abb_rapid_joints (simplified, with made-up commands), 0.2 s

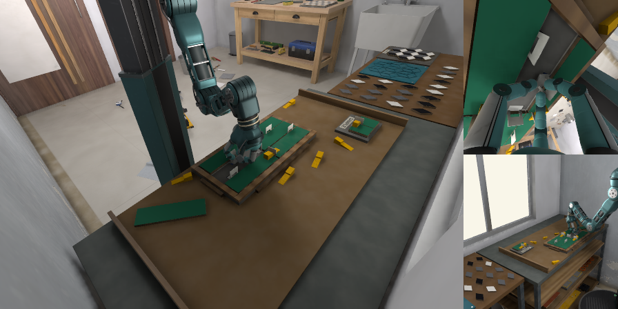R joints 45 24 102 5 -110 165, 338 -272 57, -36 20 -91, -80 43 41, 16, tips 0 -16 152, 14 8 152, -14 8 152. Torso joints 635. Base. Camera 521 -842 563, -26 72 -64, 96 28 -7
MoveAbsJ [45.4,23.9,101.9,5.2,-110.5,165.5], v10, fine, tool0;
g_MoveTo 15.8;
Set_thumb [0.0,-16.1,152.1];
Set_index [13.8,7.9,152.0];
Set_middle [-14.4,8.3,152.1];
Set_torso [635.2];
Set_base [0.0,0.0,0.0];

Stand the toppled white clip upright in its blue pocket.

MoveAbsJ [45.2,24.4,101.2,5.2,-110.2,165.6], v20, fine, tool0;
g_MoveTo 16.5;
Set_index [14.5,7.9,152.0];
Set_middle [-14.5,8.9,152.1];
